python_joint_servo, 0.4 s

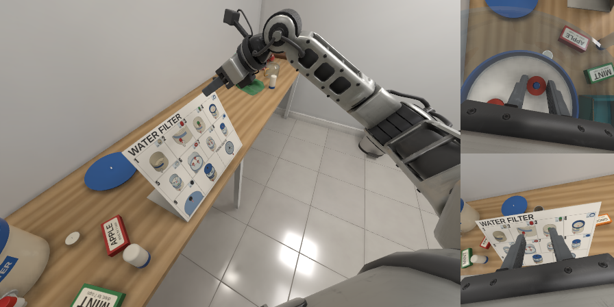R joints 65 40 -47 100 -104 69 -2, 557 -105 365, 49 58 -65, 77 -64 0, 43. L joints 40 91 -60 81 -54 61 -80, 386 503 180, 28 -41 -86, -83 -56 0, 33. Torso joints 484. Base. Camera 117 -23 577, 66 -20 -73, -29 -96 0
right.servo_j([1.138, 0.706, -0.816, 1.739, -1.821, 1.200, -0.034])
right.gripper.move(0.043)
left.servo_j([0.701, 1.597, -1.054, 1.421, -0.943, 1.065, -1.388])
left.gripper.move(0.033)
torso.move(0.484)
base.move(0.000, 0.000, 0.000)

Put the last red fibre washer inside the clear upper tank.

left.servo_j([0.688, 1.581, -1.064, 1.408, -0.939, 1.046, -1.402])
left.gripper.move(0.000)
